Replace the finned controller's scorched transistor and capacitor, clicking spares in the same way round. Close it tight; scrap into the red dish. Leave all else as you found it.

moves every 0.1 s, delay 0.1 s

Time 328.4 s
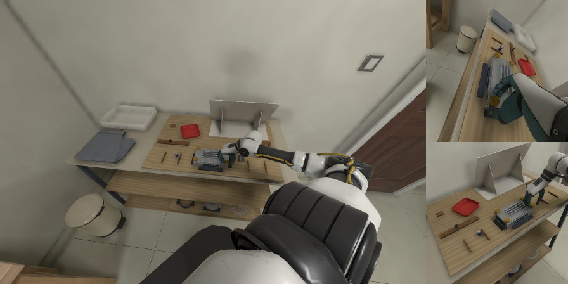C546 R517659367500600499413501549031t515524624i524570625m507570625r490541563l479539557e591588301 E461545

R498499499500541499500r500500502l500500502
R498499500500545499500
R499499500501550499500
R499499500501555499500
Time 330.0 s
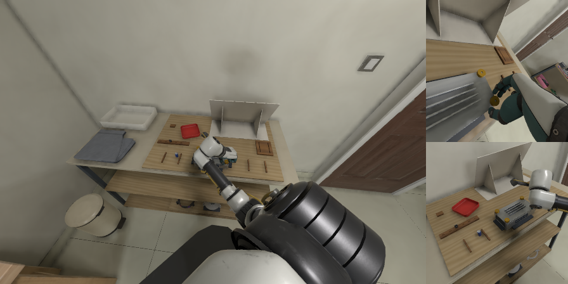C546 R518659368500600500588500547031t515524624i524570625m506570625r490541566l479539559e532631287 E461545

R499499498500496501500t500504500i500496500m500496500
R500498499500495500500t500503500i500496500m500496500
R500499499500493500500t500498500i500501500m500496500
R500499499500488500500t500499500i500499500m500498500
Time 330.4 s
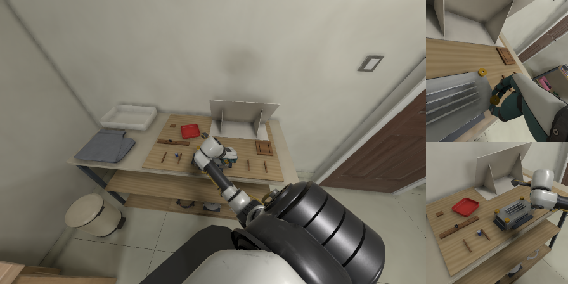C546 R517659367500600500586500551020t515530624i524566625m506565625r490541566l479539559e533631286 E461545

R499499499500472500500t501512496i499494498m500496498r500500499l500500499
R499498499500456500500t503524491i498487496m500491495r500500497l501500497
R500498499500447500500t502520493i499490497m500492496
R500498499501446500500t502519493i499490497r500500497l501501497
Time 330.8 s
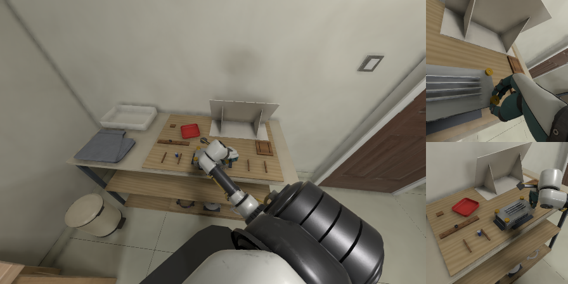C546 R518660367500600499562501578016t515532623i523564625m506563624r490541564l479539558e543631281 E461545

R500498499501445501500t501522491i498488496m500490496r500500497l501500498
R499498500500445501500t502526490i498487496m500489496l500500498
R499498500499445501500t502528488i497485495m500487495r500500497l500500498
R499498499500445501500t502530487i497484495m500487494l500500498
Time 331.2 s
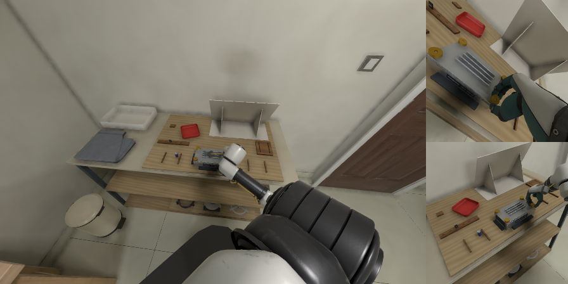C546 R518660367500600500492500600015t516533623i524564625m506562624r490541561l479539555e572620282 E461545

R498498499500452501500r500501497l500501498
R498498499500459501500t502529487i498483494m499486493l500501498
R498498500499462500500
R499498500500464500500t503527488i498485495m500487494r499501499l500501499
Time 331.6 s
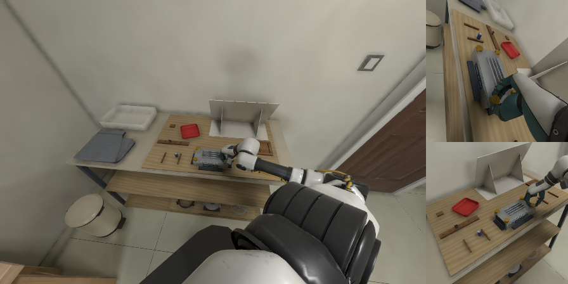C546 R517660367500600500427500568014t515533623i524563625m505562624r490541557l479541552e591592297 E461545

R499498500500466500500
R499498500500467500500t503525490i497488496m500489495r500501499l500501499
R499498500499465500500t503524490r500501499
R499498500499462500500
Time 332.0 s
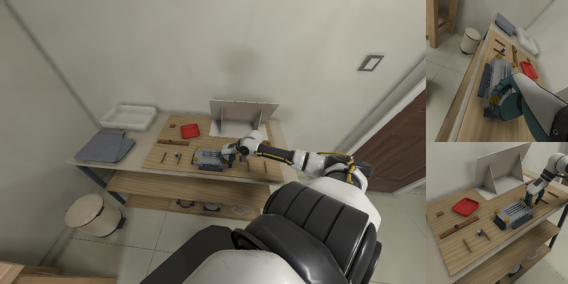C546 R518659367501600500406501533014t515533623i524563625m506562624r490542557l478541551e590588303 E461545

R499498500500460501500t502523491m500490496
R499498499500456501500
R499498499500453500500
R498498499500448499500
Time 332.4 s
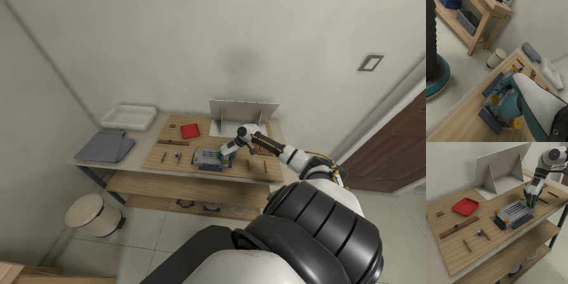C546 R518659367499600500402500479015t516533623i524564625m505562624r490543556l478542551e580597307 E461545

R498498499500448499500
R498497499499462499500
R499497498499481499500
hold
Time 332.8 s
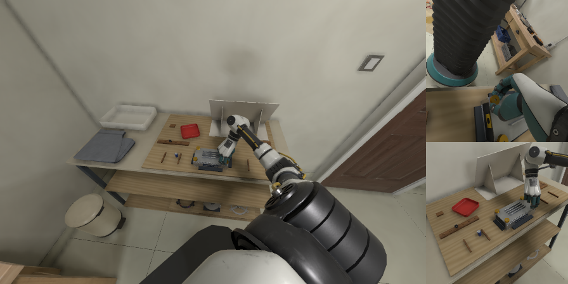C546 R517659367499600500435499424015t516533624i524564625m505562624r490543556l478542551e558608314 E461545

Rt500523491
hold
hold
hold
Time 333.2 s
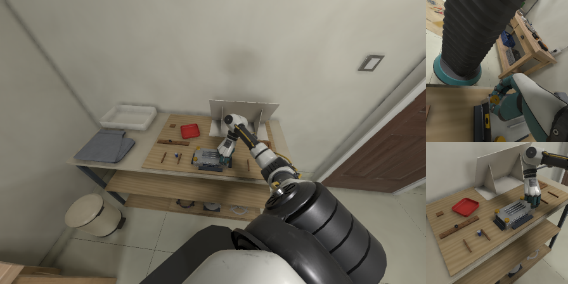C546 R517659367500600499438499421015t515533624i524563625m505562624r490543556l478542551e556608315 E461545

hold
Rt500522491i498488496m501491496
hold
hold
R499498498500502500500t500514496i499493498m500494498
